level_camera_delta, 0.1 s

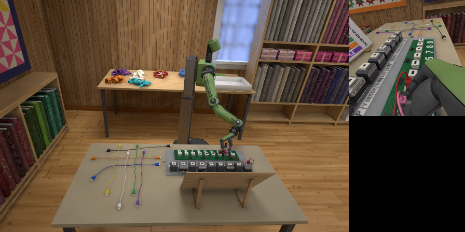R 428 913 1205, 4 76 -65, -100 4 -1, 4, tips 15 32 124, 16 60 125, 7 43 69, -10 41 62. Base. Camera 1801, 3 47 88, 100 -6 0

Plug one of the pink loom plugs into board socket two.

R499502500500500500509t500494500i499507500m499500505r500499504 B500500500
